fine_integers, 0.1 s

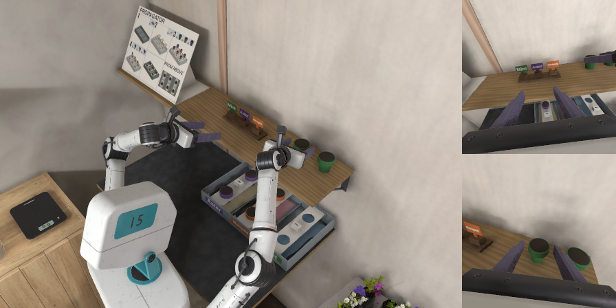R 698 39 1288, 84 34 -42, 37 -93 0, 77. L 477 273 1304, 89 13 -43, 14 -99 0, 76. Base. Camera -77 -660 2153, 43 61 -66, 82 -57 -1
69753,3902,128770,-24408,-4679,-15599,7672,47748,27333,130405,-25926,-1904,-16297,7634,0,0,0

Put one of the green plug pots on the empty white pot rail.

70342,4220,128567,-24396,-4672,-15622,7672,47773,27307,130378,-25930,-1899,-16300,7634,-5,1,0
